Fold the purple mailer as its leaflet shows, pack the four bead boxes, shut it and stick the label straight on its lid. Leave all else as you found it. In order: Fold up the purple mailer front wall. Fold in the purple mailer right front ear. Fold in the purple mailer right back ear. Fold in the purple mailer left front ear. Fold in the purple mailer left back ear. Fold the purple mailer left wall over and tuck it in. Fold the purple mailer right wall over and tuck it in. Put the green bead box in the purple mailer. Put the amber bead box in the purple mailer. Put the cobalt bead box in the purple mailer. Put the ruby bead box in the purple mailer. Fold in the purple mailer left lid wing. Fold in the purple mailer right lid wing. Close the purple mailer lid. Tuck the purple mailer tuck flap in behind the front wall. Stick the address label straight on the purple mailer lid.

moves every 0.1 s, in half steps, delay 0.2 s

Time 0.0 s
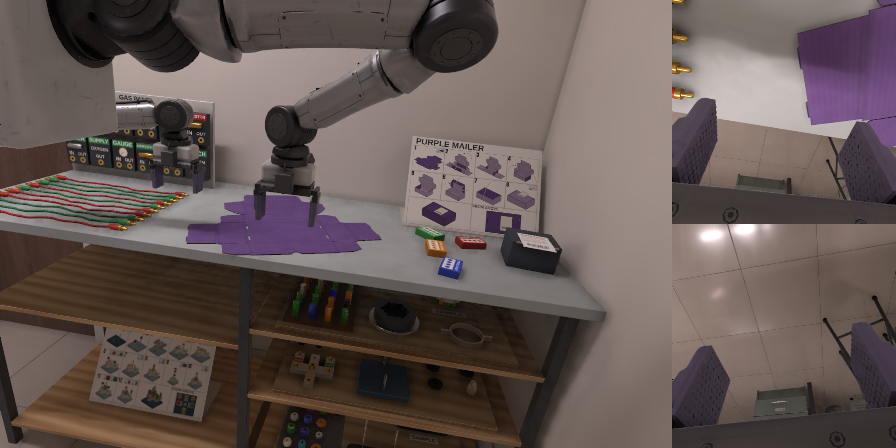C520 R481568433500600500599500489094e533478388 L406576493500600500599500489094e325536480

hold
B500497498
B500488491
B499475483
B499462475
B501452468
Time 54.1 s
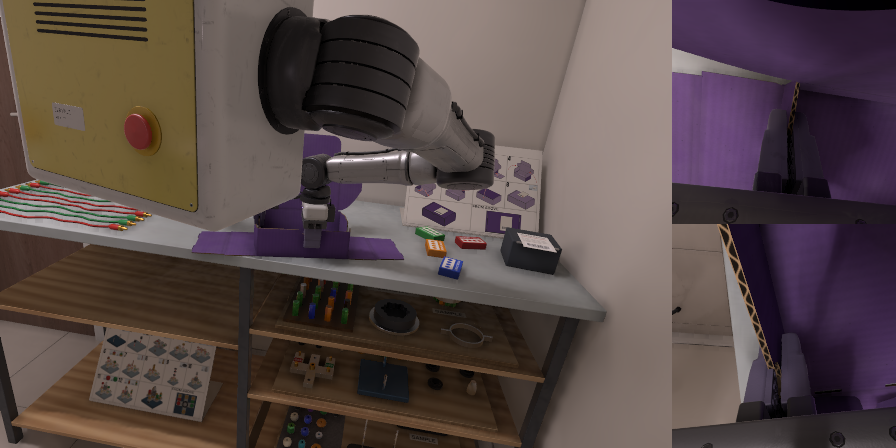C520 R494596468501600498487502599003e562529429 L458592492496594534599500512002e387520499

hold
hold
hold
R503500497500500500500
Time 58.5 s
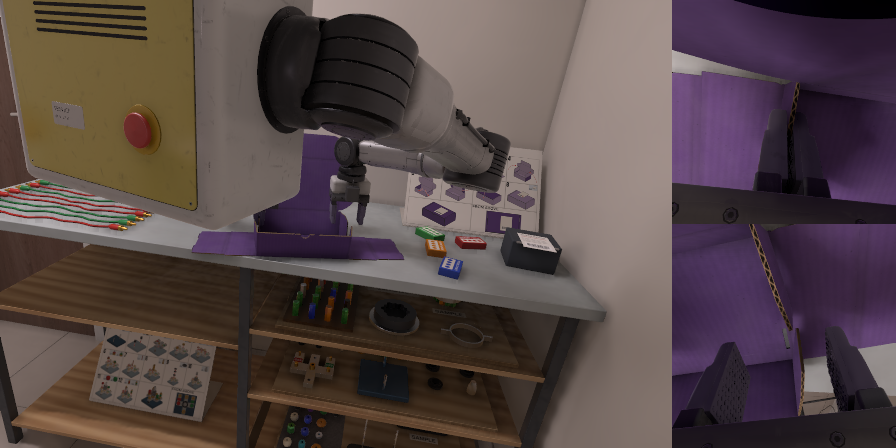C520 R514585489500600500599500513060e566528425 L458592492496594533599500512002e387520499

R503556497
R502560496
R503546497
R503526497
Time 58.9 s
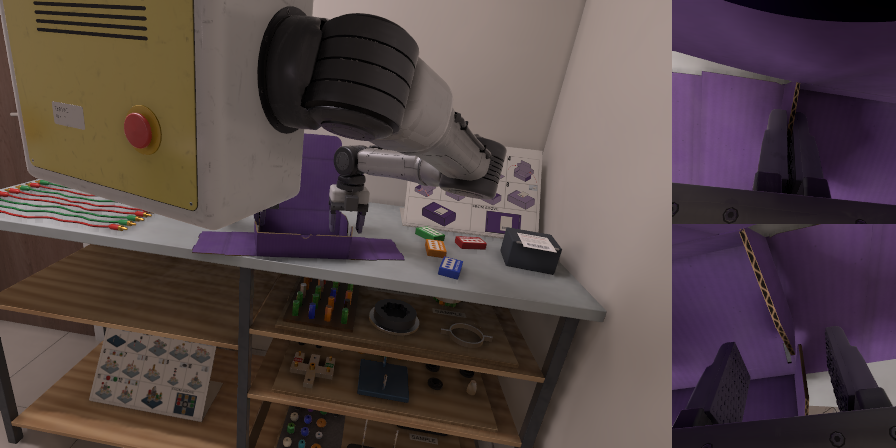C520 R514593489500600500599500513060e564531425 L458592492496594533599500511002e387520499

R502508499500500500497
hold
R502500499500500500497
hold
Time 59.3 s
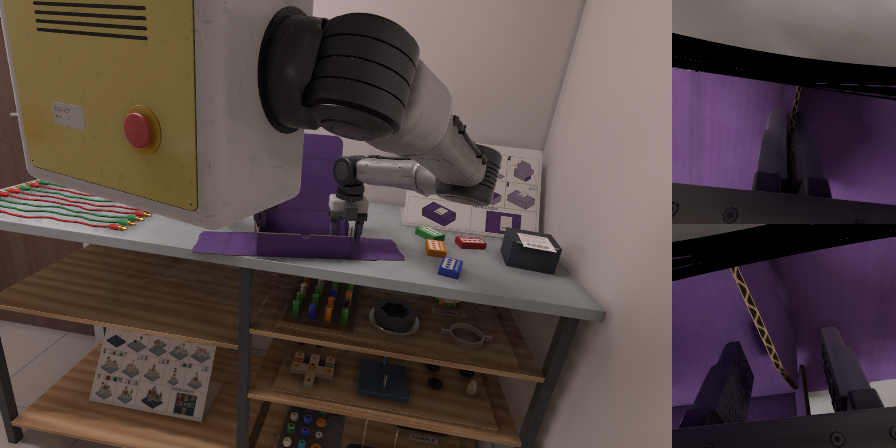C520 R515598489500600500599500513054e563535425 L459593492497595531599500511003e387520499

R502500499500500500497 L500514500
hold
R502500499500500500497
hold
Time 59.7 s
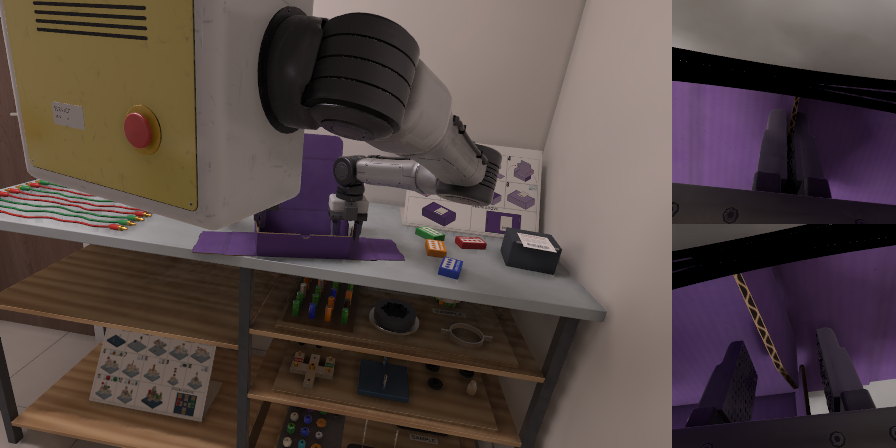C520 R515597489500600500599500513048e563534425 L459593492497595531599500510003e387520499

R502500499500500500497
hold
R500500500500500500497
hold
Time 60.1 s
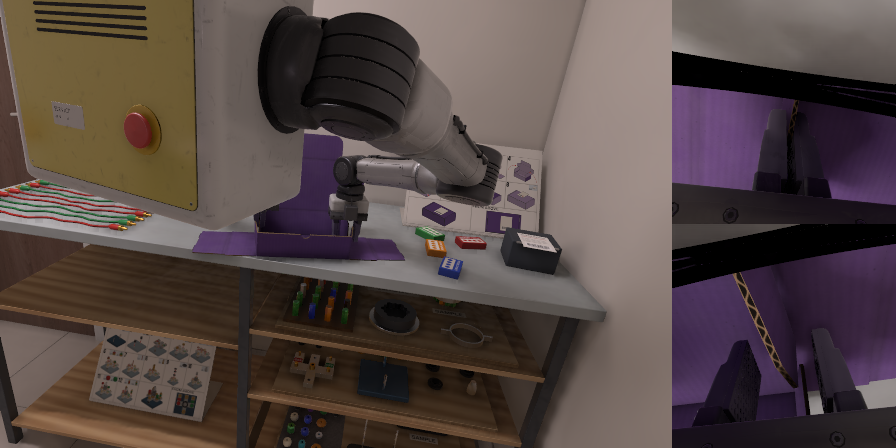C520 R515597489500600500599500513042e563534425 L459593491497595531599500510003e387520499

R502502499500500500497
hold
R500500497499500498497
hold
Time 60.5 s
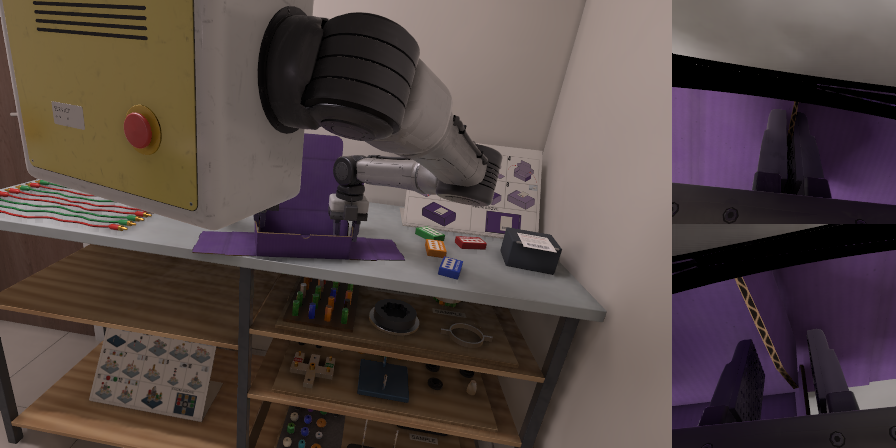C520 R515598489500600500599500513036e563534425 L459593491497595531599500510003e387520499

R500500500500500500497
hold
R502500499500500500497
hold
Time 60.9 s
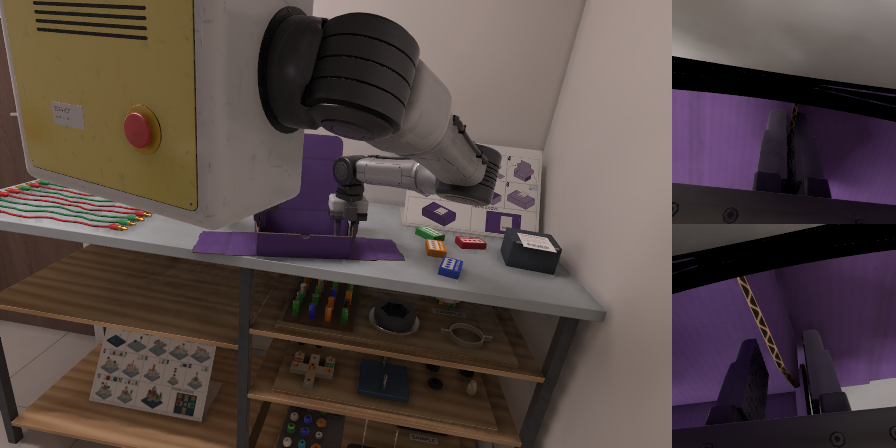C520 R515597488500600500599500513030e563534425 L459593491497595531599500510003e387520499

R500500500500500500497
hold
R502502499500500500497
R502502499
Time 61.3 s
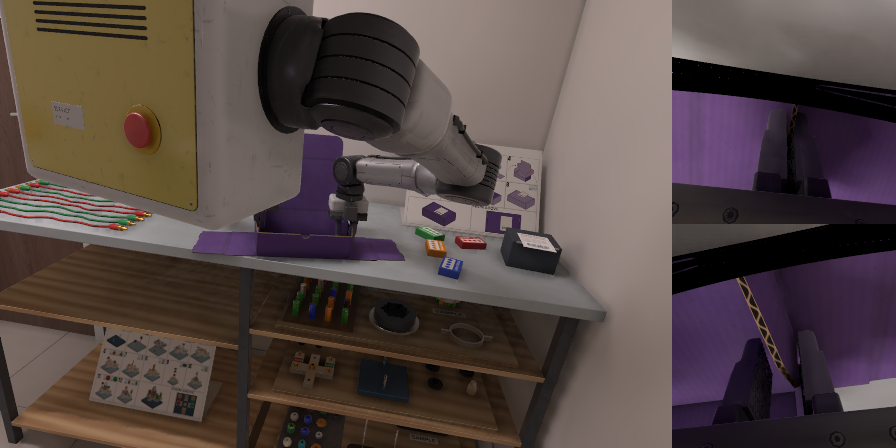C520 R515597489500600500599500513024e563534425 L459593491497595531599500510003e387520499

R502500499500500500497
hold
R500500500500500500497
hold
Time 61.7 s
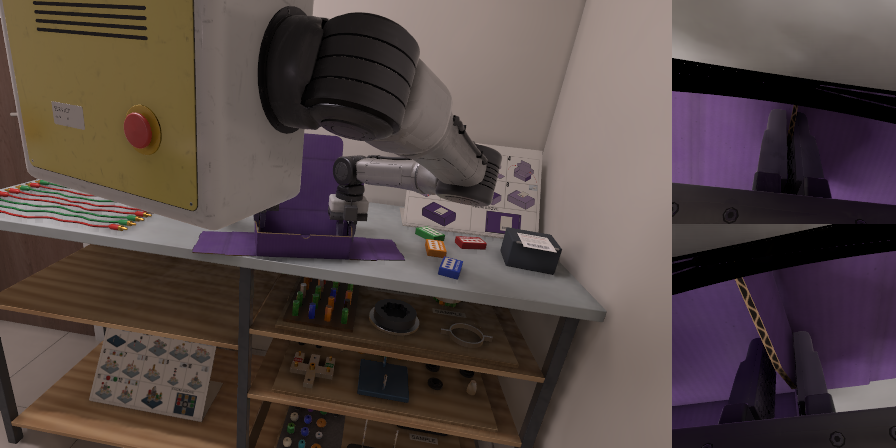C520 R515597488500600500599500513018e563535425 L459593491497595531599500510003e387520499

R502500499500500500497
R502500499
R502500499500500500497
hold
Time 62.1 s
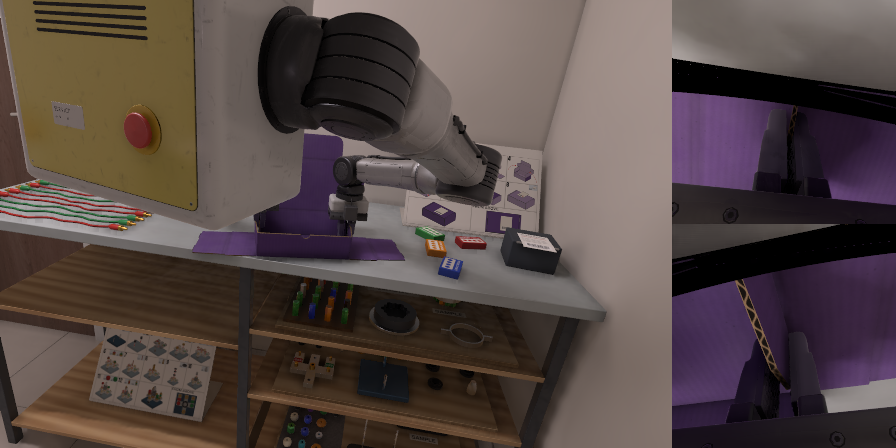C520 R515597488500600500599500513012e563535425 L459593491497595531599500510003e387520499

R500500500500500500497
hold
hold
R502504499
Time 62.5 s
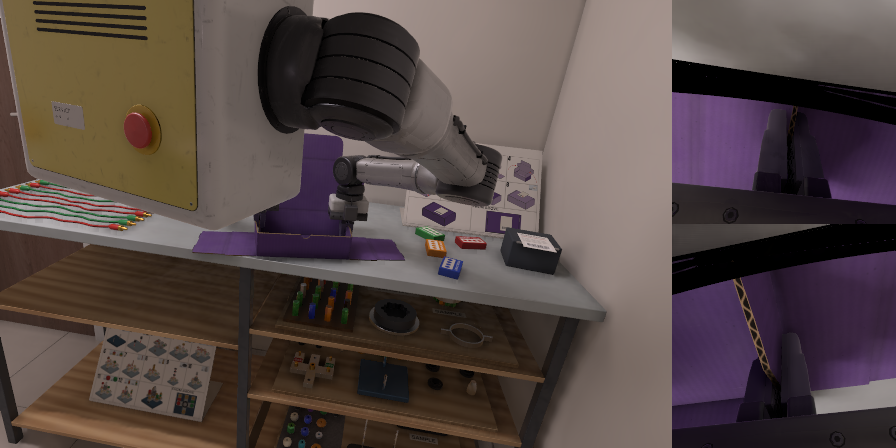C520 R515597488500600500599500513003e563535425 L459593491497595531599500510003e387520499

R502508499 L498512501498500501524
R502514499
R500520500
R500526500
R500524497 L500502500
R500528497
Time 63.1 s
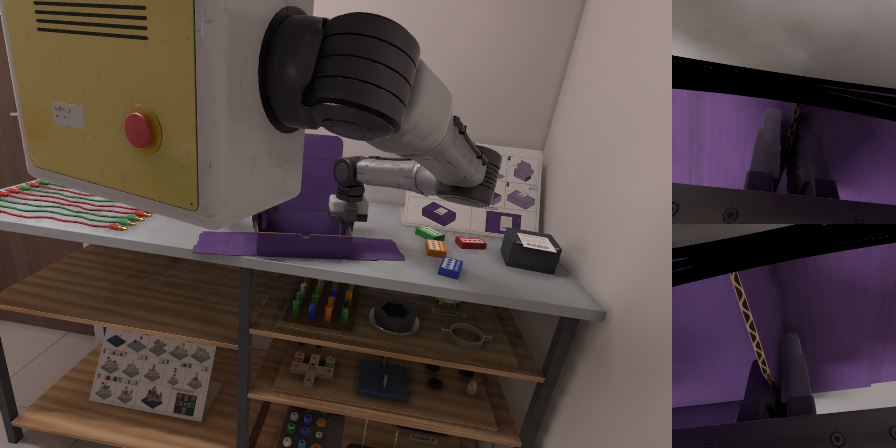C520 R515599489500600500599500513003e563535425 L459594492497595531599500511014e387521499

R500528497
R500522497e495502504
hold
hold
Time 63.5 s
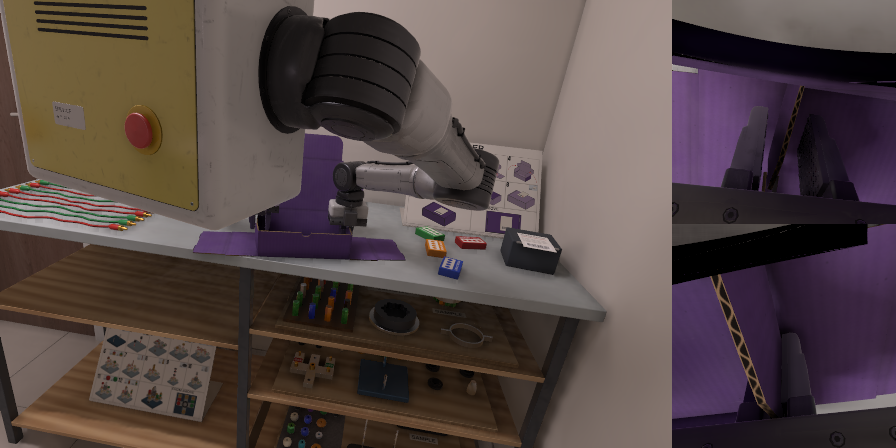C520 R515601489500600501599500513003e562537424 L459594492496595530599500510027e387521499

hold
hold
hold
L497500500
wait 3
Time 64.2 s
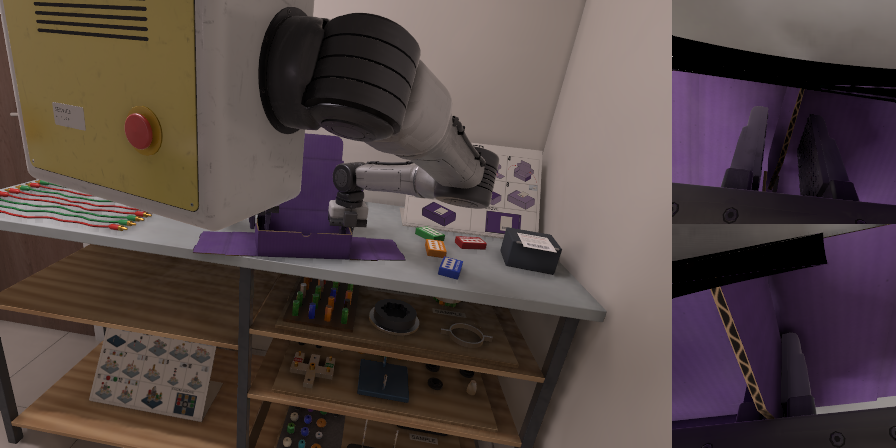C520 R515602489500600501599500513003e562536425 L459594492496595530599500510027e387521499

R499516496499500498497 L499474490e498482504
R499518496 L493448480500500500494e494470505
L468446469496500498500e466470500
R499520496497500500504 L436462460489498499500e435476493
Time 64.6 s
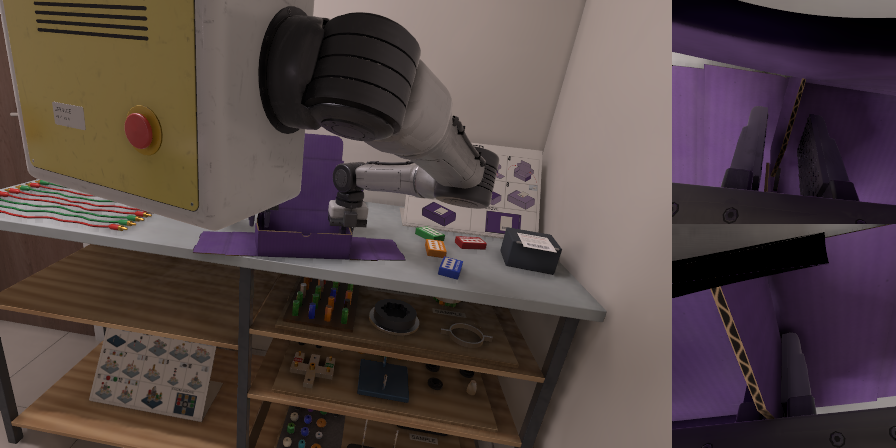C520 R515602489500600501599500513003e562536425 L458590490497595530599500510027e387520499

L416482459484498500500
L410502464480498499500
L407520469479498497500
L407532475480498499500
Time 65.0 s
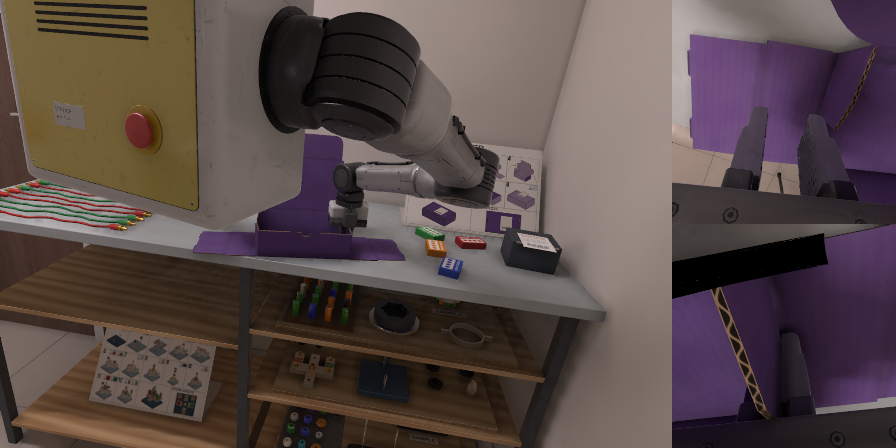C520 R515602489500600501599500513003e562536425 L445584482497598522599500511027e374514497

L411538479480498499500
L417542484480498499494e418496454
L434546488485498497500e443496465
L455548491489500499494
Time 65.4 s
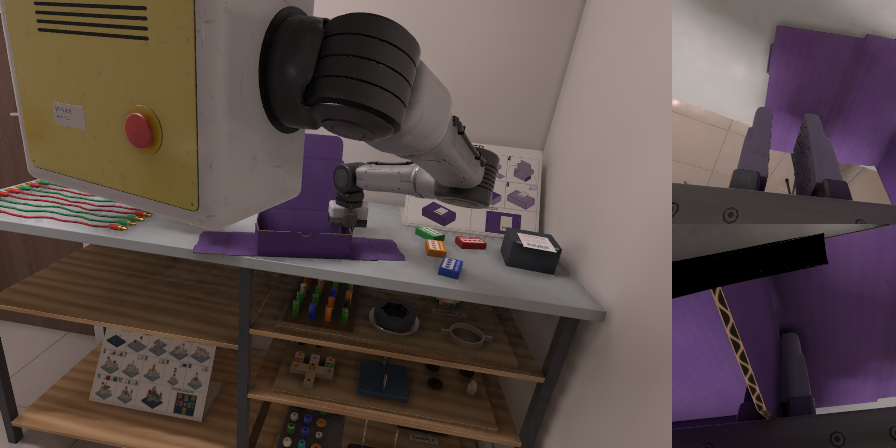C520 R515602489500600501599500513003e562536425 L425591477499600507599500513016e352515488

L480546496
L496536498498500501497
L503520500
L500506500500500500497
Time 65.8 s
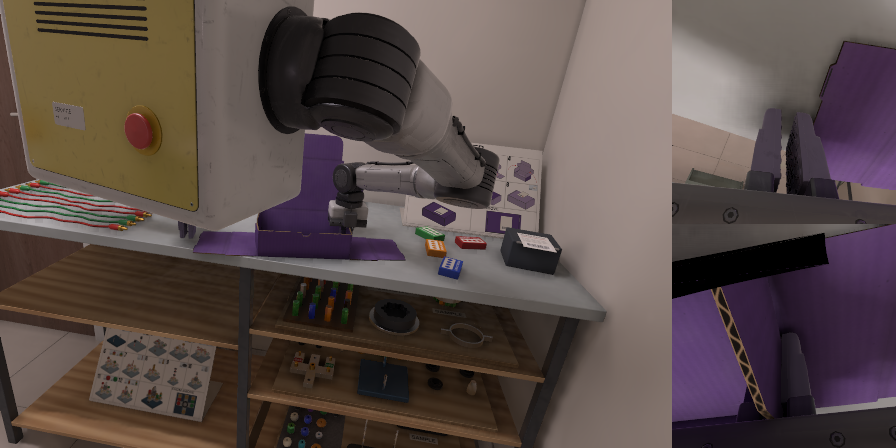C520 R515602489500600501599500513003e562536425 L417601476499600500599501513005e345516483

hold
hold
R499522496 L508506501
R499524496 L517510501
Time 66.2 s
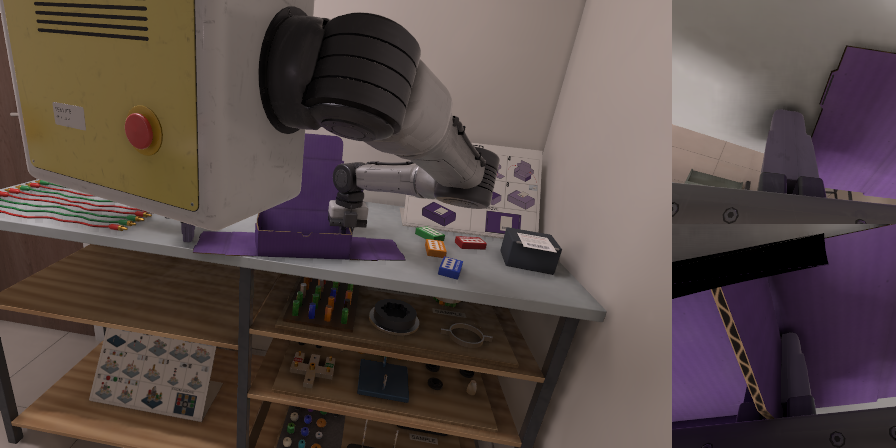C520 R515602489500600501599500513003e562536425 L417602476499600500599501513000e346517483

R499526496 L515508503
R499528496 L508502501
R499530496 L508502501
L508500501
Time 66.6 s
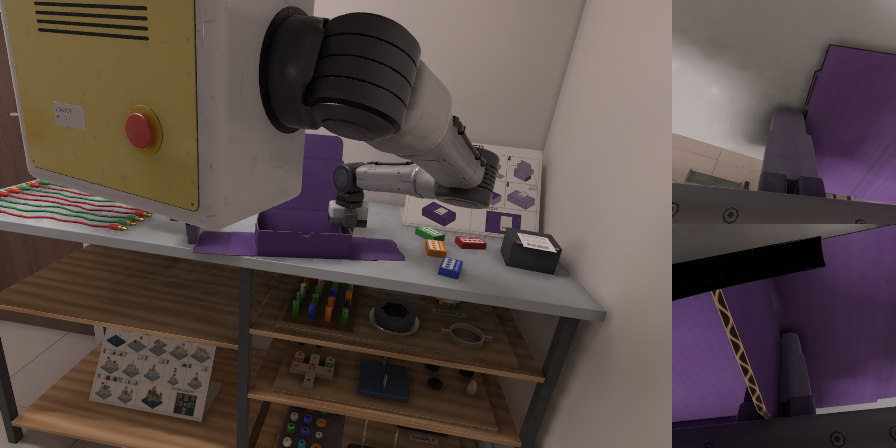C520 R515602489500600502599500513003e562536425 L420604476499600500599501513000e349519485

L506498500
L506494500
L507488502
L507484502500502494500
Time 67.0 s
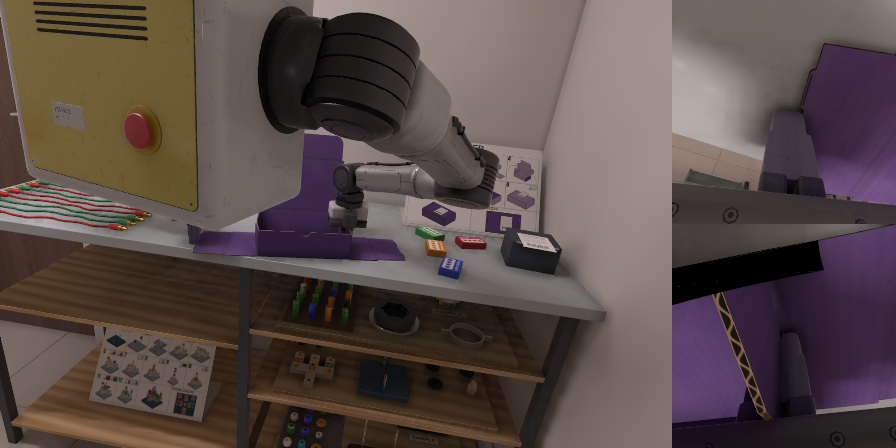C520 R515602489500600502599500513003e562536424 L421603476499600500599501513000e350519486

L510480502503502485500
L511478501503500473500
L514476501504500465500
L517474501506500461500
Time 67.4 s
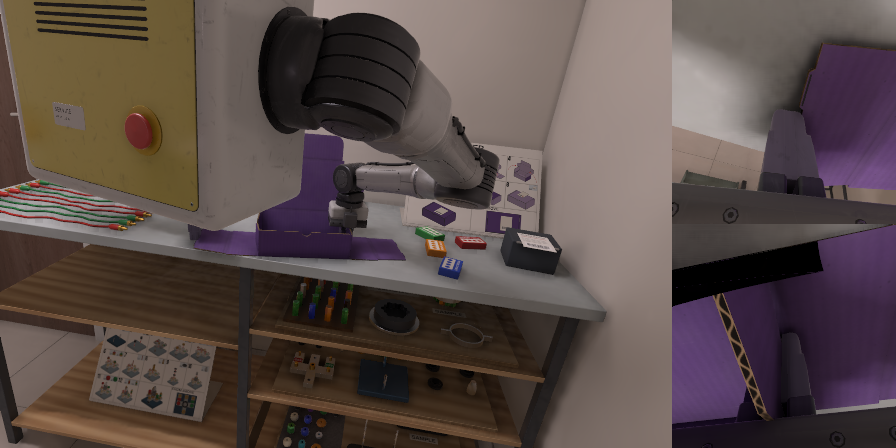C520 R515602489500600502599500513003e562536424 L422600477505600501599495512000e347518484

L523476502506500461500
L527480503506500461500
L535494504504500462500
L541512504504500465500
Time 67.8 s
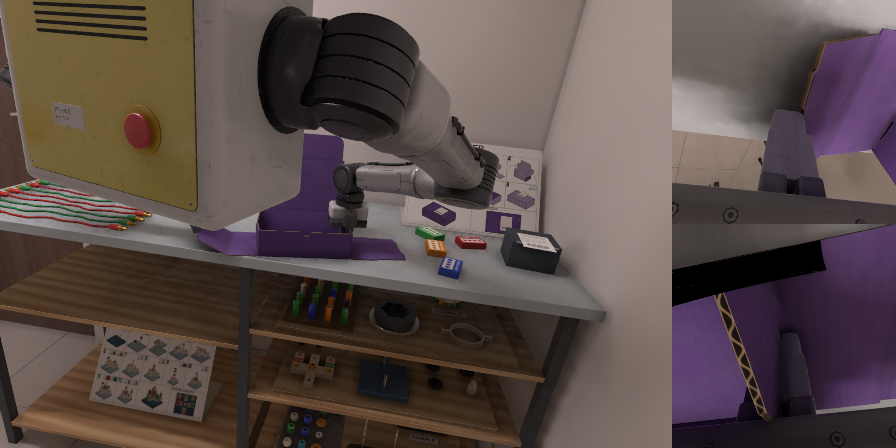C520 R515602489500600502599500512003e562536424 L424595477531595504594468512000e337516477

L539526503503502476500
L533532501501500486500e524524516
L535534501
L525518502
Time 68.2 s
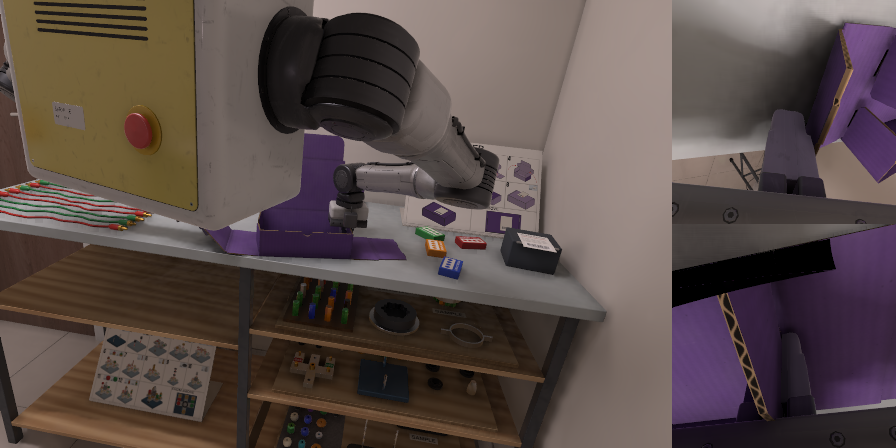C520 R515602490500600502599500512003e562536424 L432598478551586506585449511000e335518475

L514496501501500504500
L511480501499500508500
L513470499498500513500
L520464501497500518500
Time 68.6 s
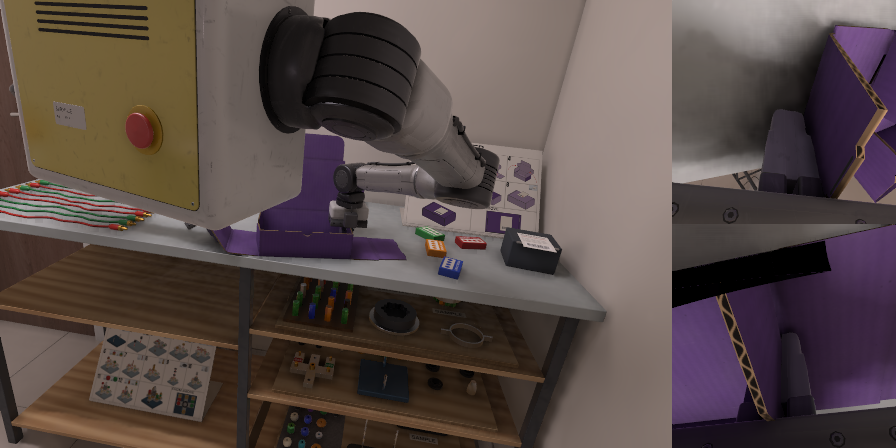C520 R515602490500600502599500513003e562536425 L437600479551586507585449511000e341522478

L527460503497500524500
L531462502497500527500
L521478500497500518500
L510494499
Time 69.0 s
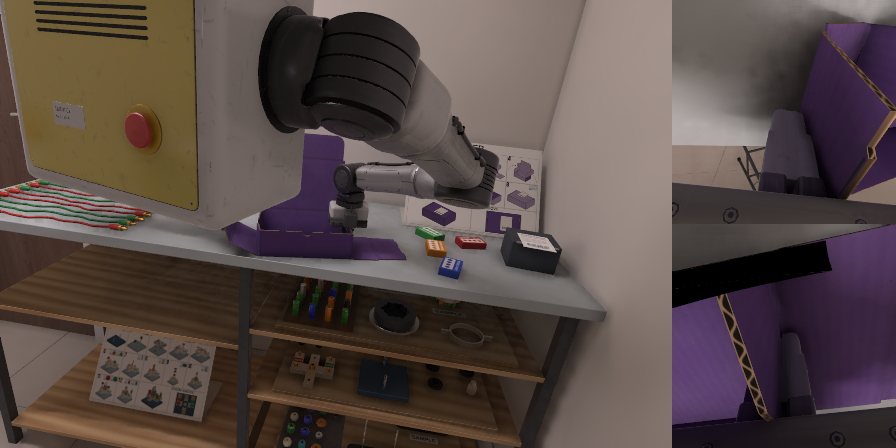C520 R515602490500600502599500512003e562536424 L441592479537593505592463512000e347519484

Le507498505
hold
hold
L513492499499500508540
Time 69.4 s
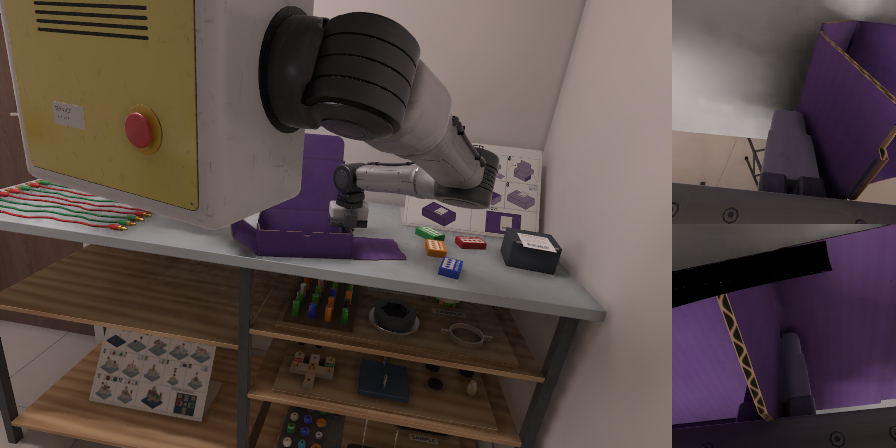C520 R515602490500600502599500512003e562536424 L443590479531595504594468512000e352517487

L524480500497500518540
L528474502497500515540
L525476502498500510540
L525478502500500506540e538482520
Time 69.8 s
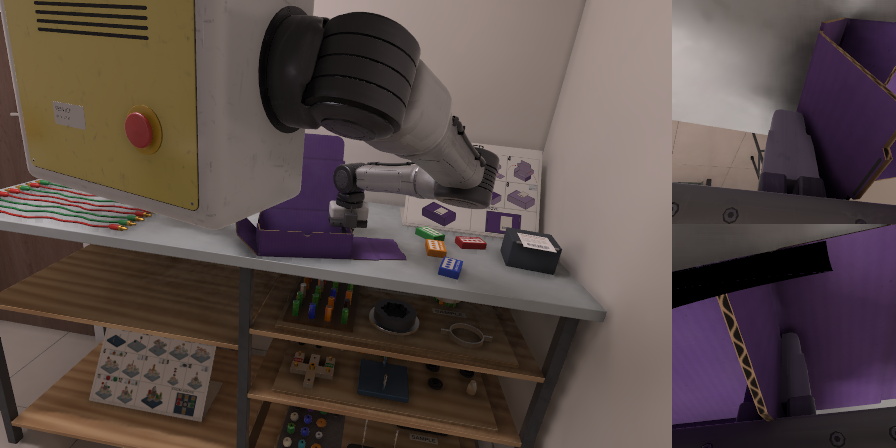C520 R515602490500600502599500512003e562536424 L446586480524597503596476513000e357516490

L528482502500500503540e536488517
L531488502498500501540e536496514
L533498501500500500532
L537508503
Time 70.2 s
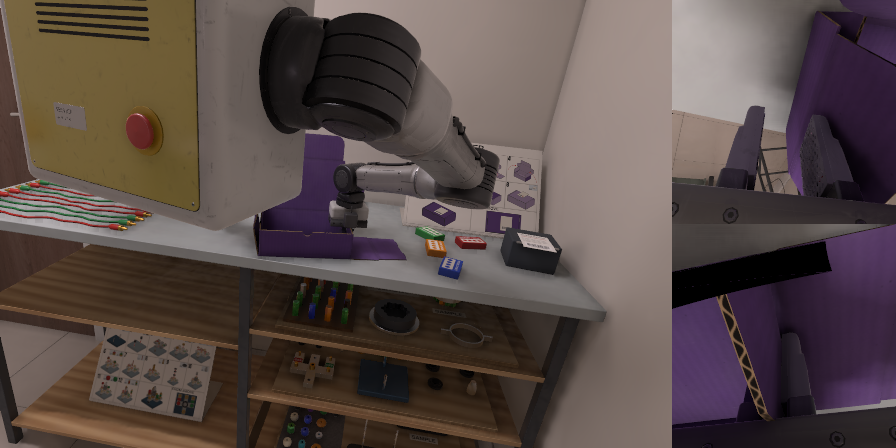C520 R515602490500600502599500512003e562536425 L452582481520598503597480513035e365513495

L537514503
L541518504
L539518503
L524512500
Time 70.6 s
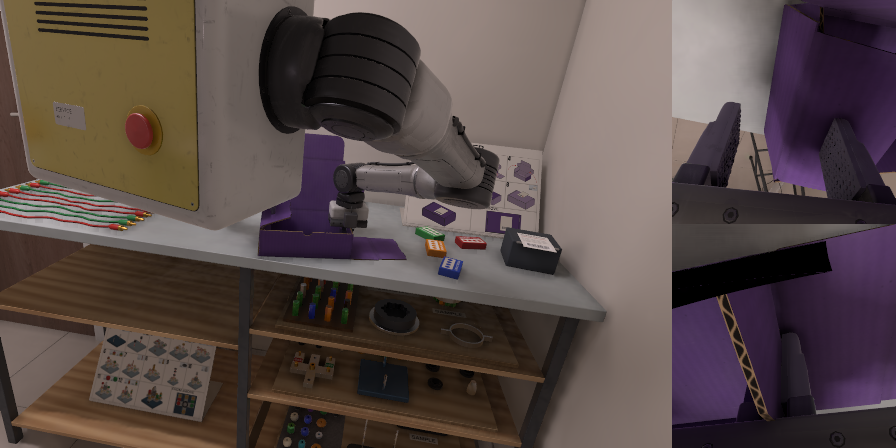C520 R515602490500600502599500512003e562536425 L460584482520598503597479513062e373515497

hold
hold
hold
hold
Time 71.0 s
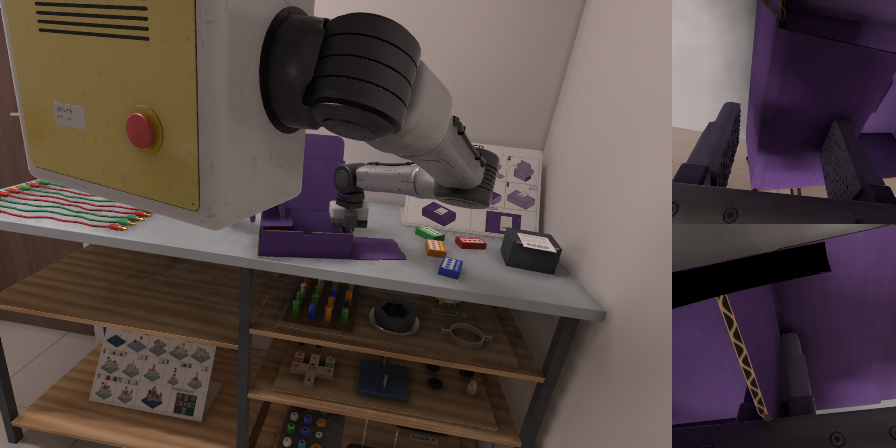C520 R515602490500600502599500512003e562536425 L465585482521598503597479513063e379517498

hold
hold
hold
hold
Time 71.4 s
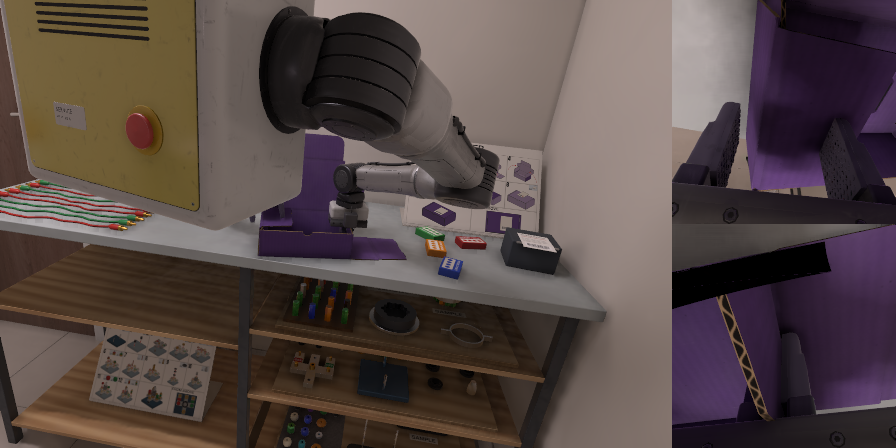C520 R515602490500600502599500512003e562536425 L465585482521598503597479513063e379517498

L499504498498500501500
L506510498500500503500
L511514498500500506500
L510516499498500510500
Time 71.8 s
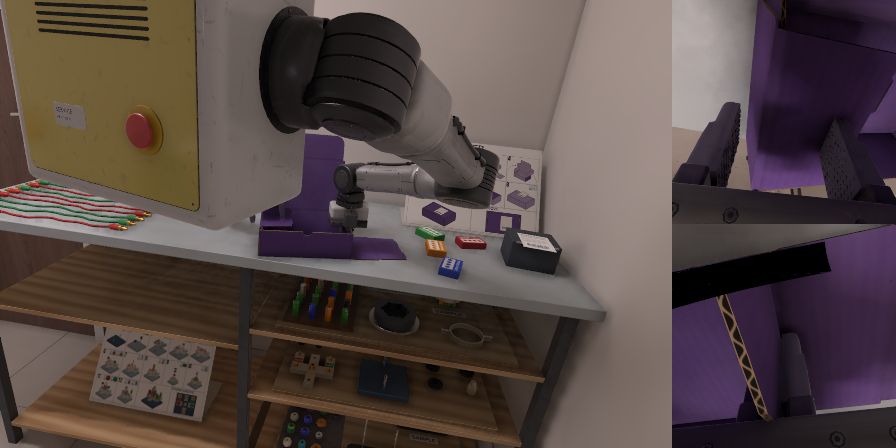C520 R515602490500600502599500512003e562536425 L465586482520598503597479513063e379517498

L504516499498500513500
L499518498497498515500
L497520497497500518500
L495526497497500518500
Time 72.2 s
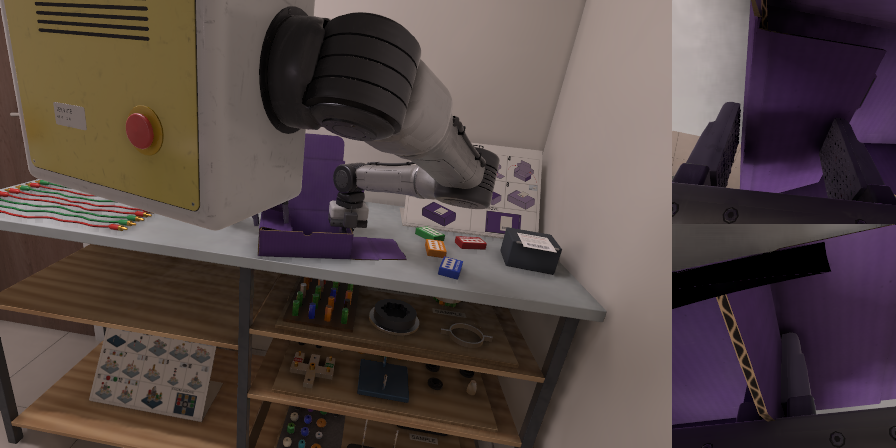C520 R515602490500600502599500512003e562536425 L467589482513599502598487513063e384518499

L492532497497500518492e531504502
L486534496
L483532496
L479528494500500503492
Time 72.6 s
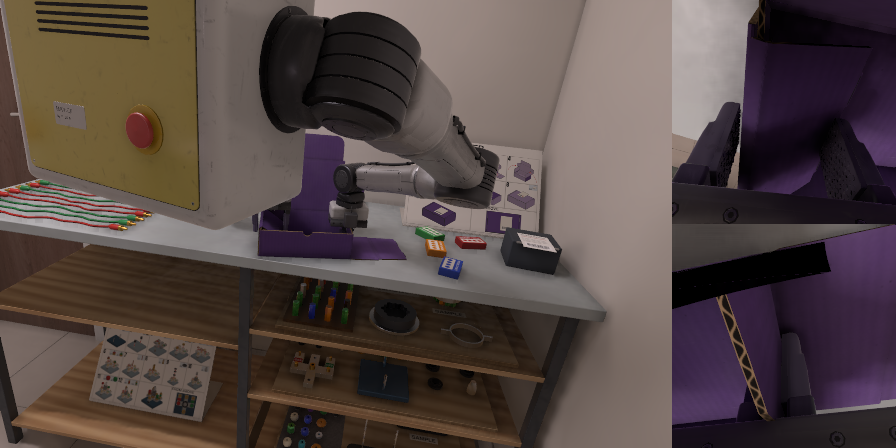C520 R515602490500600502599500513003e562536425 L467594482501600500599499513063e391519500

L479520494500500503492
L478514496498500501492
L476510494500500500492
L479506494
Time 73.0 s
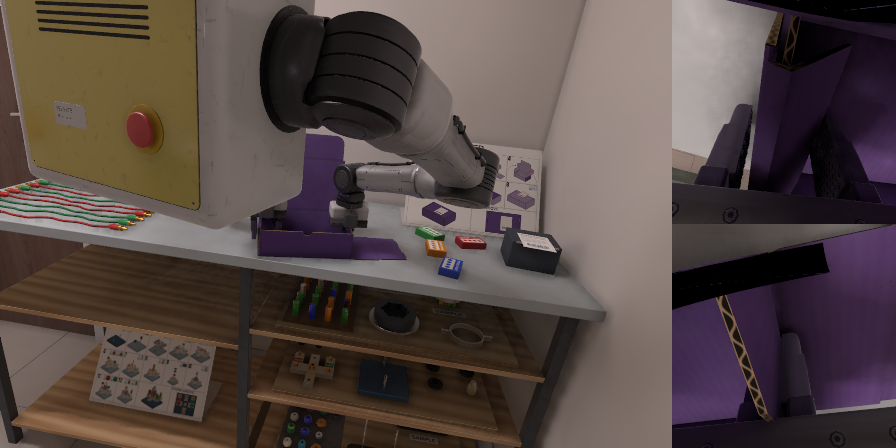C520 R515602490500600502599500513003e562536425 L464599482500600500599500513044e390521499

L485502495500500503492
L488502495
L488502495497500503492
hold
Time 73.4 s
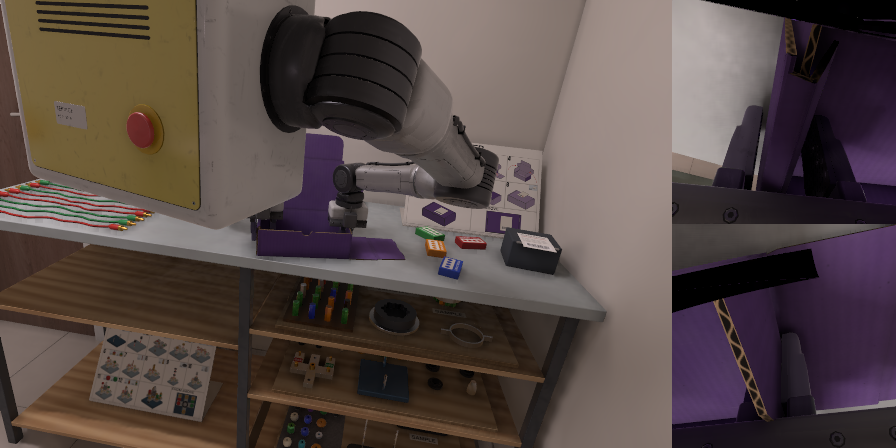C520 R515602490500600502599500513003e562536425 L462599482501600501599499513033e388522499

L489502496500500503492
hold
L493500495500500503492
hold
